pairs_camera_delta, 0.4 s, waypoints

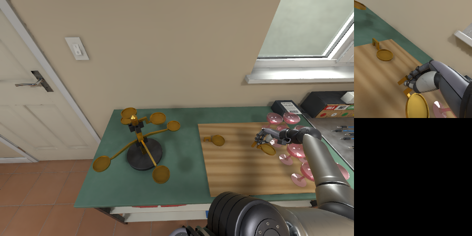R 405 119 698, -34 69 64, -16 -71 69, 1, tips 15 32 104, 18 48 105, 3 45 105, -11 41 102. Base. Head -37 46. Camera 697, 0 -69 -72

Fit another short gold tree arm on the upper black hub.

position x=-21 y=-9 z=-15 rotation rx=+0.2 ry=-6.2 rz=-7.1 grip=-1 thumb thumb_x=-4 thumb_y=+27 thumb_z=-14 index index_x=-1 index_y=-17 index_z=-8 middle middle_x=+1 middle_y=-8 middle_z=-4 ring ring_x=+1 ring_y=-3 ring_z=-2 | base forward=+0 left=+0 turn_left=+0.0
